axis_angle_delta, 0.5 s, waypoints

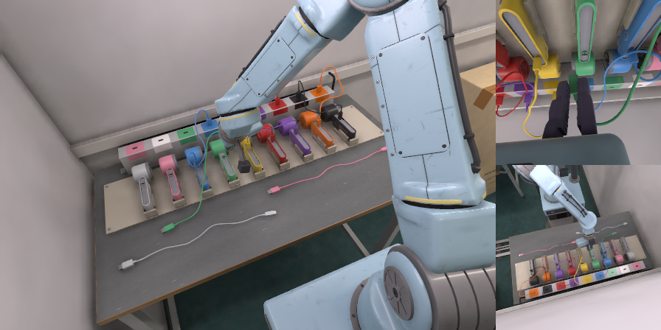R 563 146 127, 47 6 -88, -18 98 -3, 11. Base. Camera 18 260 640, 65 -19 -73, -36 -93 -8

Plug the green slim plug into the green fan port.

position: 2.7 2.0 -3.2; rotation: 0.24 -0.55 -0.80 11.5; gripper: 0.0
base: 0.0 0.0 0.0
